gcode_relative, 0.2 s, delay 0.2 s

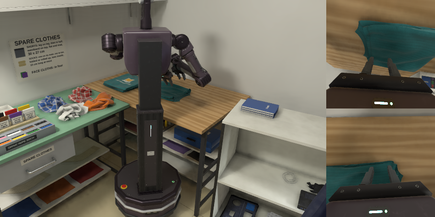R 421 -344 916, 25 -40 -88, -74 -66 9, 40. L 302 -211 915, 28 -42 -86, 74 66 -8, 40. Base. Camera -1655 199 1661, 89 -17 -43, -17 -98 2

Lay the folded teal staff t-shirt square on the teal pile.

T1 G91 G1 X19.2 Y22.5 Z-1.4 A0.8 B2.6 C-0.5 S45.8
T2 G91 G1 X21.7 Y21.5 Z-1.4 A1.2 B2.9 C-0.5 S46.0
